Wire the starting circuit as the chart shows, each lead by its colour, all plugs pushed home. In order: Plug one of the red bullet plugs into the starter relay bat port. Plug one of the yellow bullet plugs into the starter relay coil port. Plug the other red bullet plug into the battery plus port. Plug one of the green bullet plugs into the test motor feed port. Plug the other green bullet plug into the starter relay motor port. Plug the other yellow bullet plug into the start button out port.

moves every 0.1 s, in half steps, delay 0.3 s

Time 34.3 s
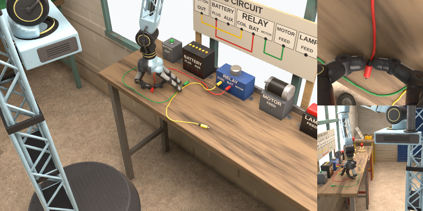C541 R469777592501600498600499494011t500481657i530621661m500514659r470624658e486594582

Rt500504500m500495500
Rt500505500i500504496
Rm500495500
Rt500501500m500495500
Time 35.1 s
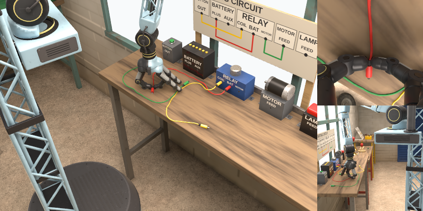C541 R469777591501600498600499495003t500484658i530620661m500510660r470622659e486594582

R500478500t500511494i500492506m500484490r500492506
R500456500500498502500t500509495i500493505m500486492r500492506
R504440502500486500500t500507497i500494504m500489495r500493505
R510436503500468500500t500505498i500497502m500493497r500497502
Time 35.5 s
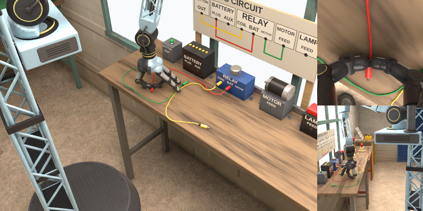C541 R469775591501600498600499495000t500486657i530614666m500508659r470614665e485592582

R517458508500444498500t500504498i500499500m500494497r500500499
R523482509498424498500
R527498509498414498500t500505498i500502499m500492496r500502498
R529498509500410498500
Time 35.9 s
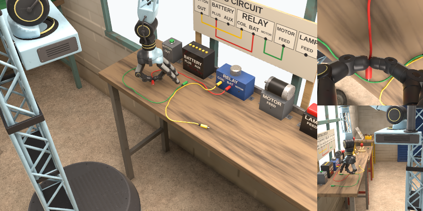C541 R471764592502600499599498517000t500486658i530609669m500508660r470609669e478580586

R527500509502410498500t500506497m500491495r500501500
R529500509502410498500t500507496i500500499m500490494
R529502511502412498500i500501499m500489493r500499501
R527500511502412498500t500508496i500500499m500488493r500498501
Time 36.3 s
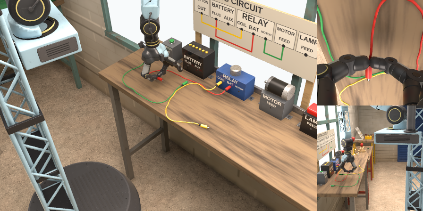C541 R477763594504600501569496572000t500487658i530612668m500508660r470611667e476579590

R529500509502412498500i500497502m500487492r500497502
R529500507504410500500
R529500509504410500500t500509495i500496503m500486491r500497502
R529500509504412500500
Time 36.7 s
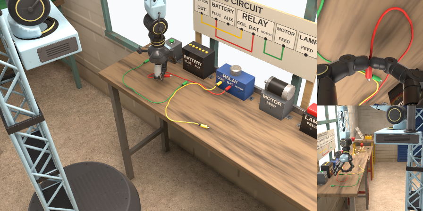C541 R483764597503600505503495600000t500487658i530610668m500508660r470609669e477579588

R532502516502420500500t500510494i500497502m500484490r500497502
R536508522502430502500
R541514531502448502500t500511494i500497501m500483489r500497501
R544520535502466500500t500511493m500482488r500498501e522532486
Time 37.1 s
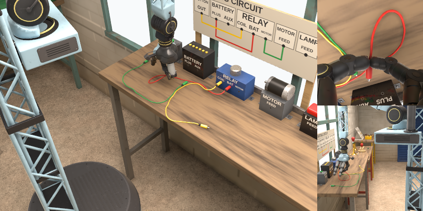C541 R489764599499600508450493586000t500487658i530607670m500508660r470607670e481580580

R540520537502480500500i500497502m500481488r500497501e516532500
R531518534502488500500e512528501
R518510518500494500500t500512492i500497502m500480486r500497502e506516501
hold
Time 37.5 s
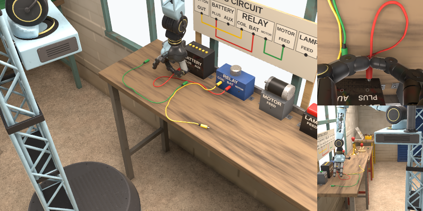C541 R497767606495600508427491568000t500487658i530604672m500509661r470604672e485587576

Rt500513491i500498501m500478485r500497502
Rt500514491i500497501r500496502
Rm500477484
Ri500496501r500497501
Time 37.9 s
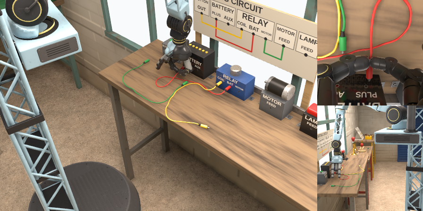C541 R500769608495600507425491566000t500487658i530601674m500509661r470601674e486589576

R502500500500498498500
R510502505502496498500i500497501r500497501
R517506508
R519506508502498500500
R517504510
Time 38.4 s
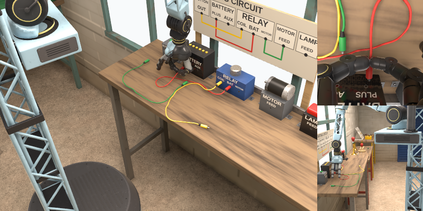C541 R500769608496600507425492565000t500488658i530596675m500509661r470596675e486589576

R513500509
R511500507
R506500505
hold
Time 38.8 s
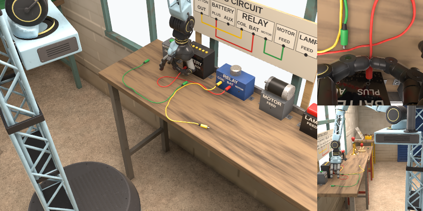C541 R504770610495600509424491564000t500488658i530595676m500509661r470595676e487591574

R500498500500498498500
hold
R500500500500500500500
hold
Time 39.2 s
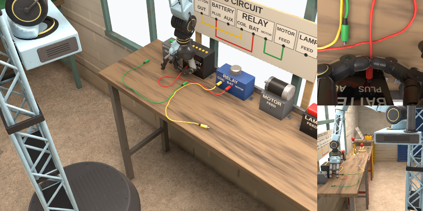C541 R504770611496600509424491564000t500488658i530595676m500509661r470595676e487591574

hold
R502494504t500513492i500499501m500478486
R503490508t500512493m500480487
R505488511t500511493m500482488
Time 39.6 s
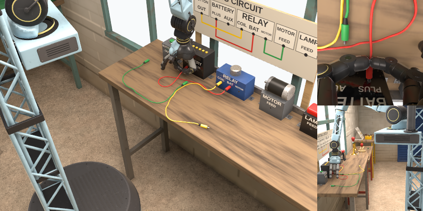C541 R505770611496600509423491564000t500488658i530595676m500509661r470595676e487591574

R505488513t500511493m500483488
R508488515m500484489
R510488517t500510494m500484490
R514490518
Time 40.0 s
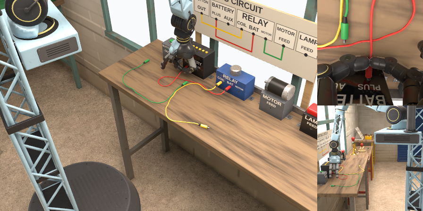C541 R505768612495600508424491564000t500487659i530594676m500508661r470595676e487590575

R514492518m500485490
hold
hold
hold
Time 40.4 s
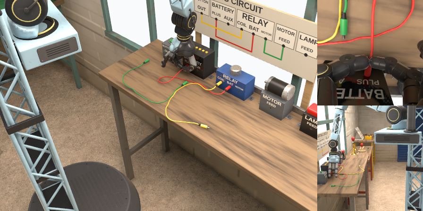C541 R505767613495600508424491564000t500487660i530594676m500508661r470595676e487590575

R509496509m500485491
R504498504
R500498502
R496500498
hold
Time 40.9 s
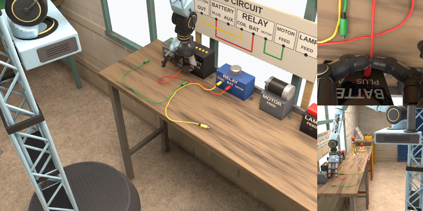C541 R505767613495600508424491564000t500487660i530594676m500508661r470595676e487590575

hold
hold
Rt500509494i500503499m500487492r500502499
R498500500t500502496i500513493m500497495r500513494
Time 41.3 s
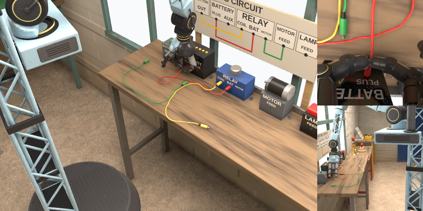C541 R505768613496600508423491564000t500487660i530594676m500508661r470595676e487590575

Rt500493500i500521487m500509498r500522487
R496498498t500489499i500522486m500514499
Rt500489500i500516489m500514501r500516489
R498496496t500493499i500510493m500508501r500512491
R495480493t500497499i500507495
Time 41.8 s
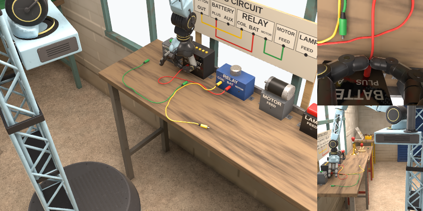C541 R505768613496600508423491564010t500482659i530613666m500515659r470613666e486590575

R485460492
R465448504
R445450522498500498500
R429470545
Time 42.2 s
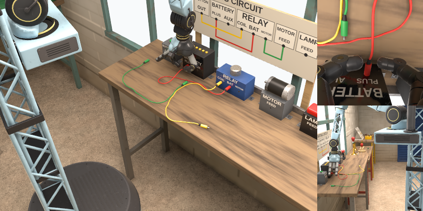C541 R503762612496600509423491564024t500475657i530624658m500522660r470624658e485585574

R419490562496498498500
R412502569496498498500e448490607
R410504573496498498500e442492610
R408504572496498498500e434494607
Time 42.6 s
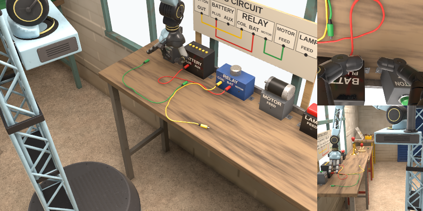C541 R490757620497600508423493564024t500475657i530624658m500523660r470624658e476577587

R412504571496498498500e426496607
R414508567496500498500e424502602
R423514562496500496500e423508600
R445526544e441522582
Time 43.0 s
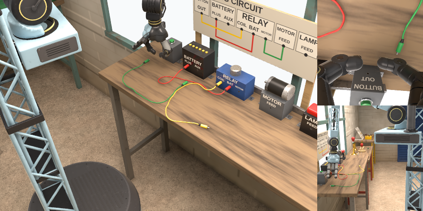C541 R471758634499600505422496563024t500475657i530624658m500523660r470624658e462575609

R472536521
R494530503498500500500
hold
R500500500
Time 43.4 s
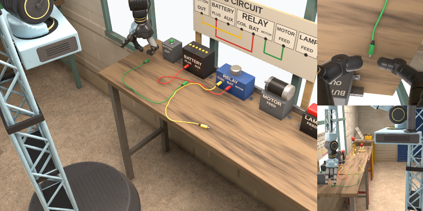C541 R459764644501600503422499563024t500475657i530624658m500523660r470624658e450579626

hold
Rt500502501m500499500
R496514496t500505501m500495500
R489534491500498500500t500504499i500500499m500495498r500500499
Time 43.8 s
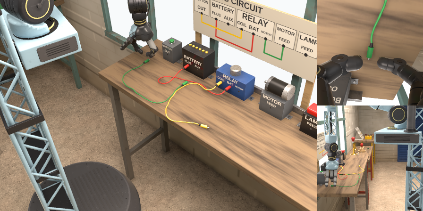C541 R459764644501600502422499563024t500475657i530624658m500523660r470624658e450581627

R485546488t500501500i500501499m500499500r500501499
R489546493502498500500t500502500m500498500
R493540493t500504497i500502498m500491496r500501499
R498532496t500499500i500502498m500500501r500502498
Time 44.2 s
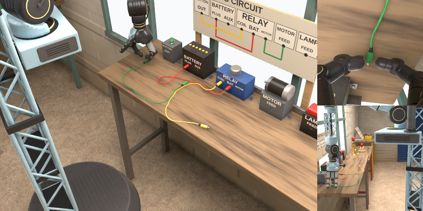C541 R457771642501600502421499562017t500479658i530621660m500519660r470622660e449586632

R500520500t500500499i500503497m500499500
Rt500500501i500505496m500503502r500505496
Rt500501501
Ri500503497r500503497
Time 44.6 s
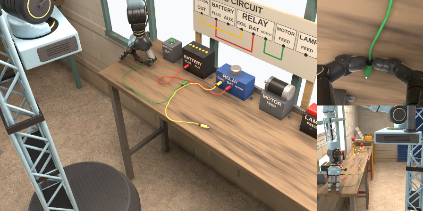C541 R456777642501600503421499562013t500480657i530621660m500516659r470621660e448593636

Rm500500501
Rt500504500m500496500
Rt500505500m500495500
Rm500495500
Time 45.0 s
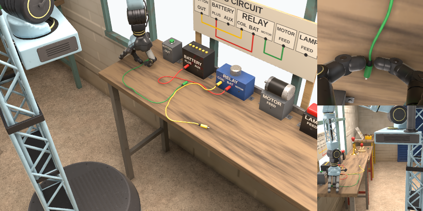C541 R456777642501600503421499562013t500481658i530625657m500517660r470625657e447593636

Rt500504500m500495500
Rt500503500m500495500
Rt500499500m500499499
Rt500506497i500495504m500489494r500496504
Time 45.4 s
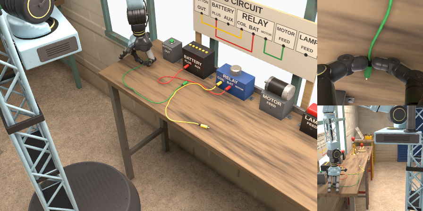C541 R456777642501600503421499562004t500485658i530625657m500512660r470625657e447593636

Rt500511493i500493506m500481488r500493506
Rt500514491i500493506m500478485r500493506
Rt500513492i500492506m500480487r500492506
R500484498t500511494i500492506m500484491r500492506
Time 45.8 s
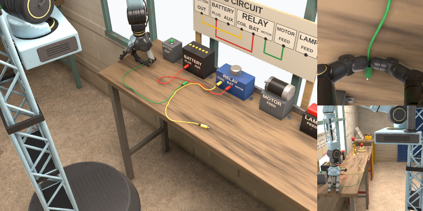C541 R456777642501600503421499562000t500486657i530620661m500509659r470620661e447593636

R502462498t500508496i500492506m500488494r500492506
R502440498t500507496i500492505m500490495r500493505
R502426496i500493504m500489494r500496502
R518428480
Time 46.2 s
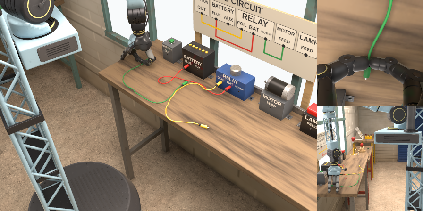C541 R456774641501600503421498562000t500486658i530613666m500508659r470612667e448589634

R543436458
R565460435500502502500t500509495m500487493r500498501
R577482420i500499501
R584498413t500510495m500486492r500497502e582500396
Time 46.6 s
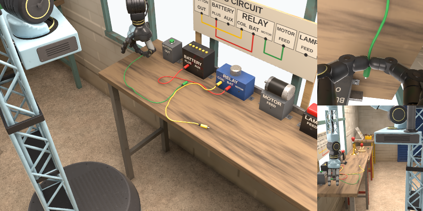C541 R460759637501600503421499562000t500486658i530607670m500508659r470608669e451575623

R588500411502502502500t500510494i500498501m500485491e576504394
R589500407t500511494i500498501m500484491r500498501e568506391
R593500402t500511493i500497502m500483490r500498501e565508384
R595500400502502502500t500512493m500483489r500497502e559508380
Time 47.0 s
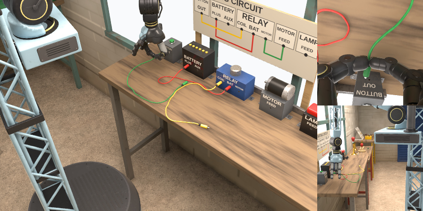C541 R477757621500600503422498562000t500486658i530606671m500508659r470605671e466574602

R586500411i500497502m500482488r500497502e549510387
R586500415
R586500411500500500500t500513492i500497501m500481488r500497501
R589500407t500514491i500497501m500480487r500497501
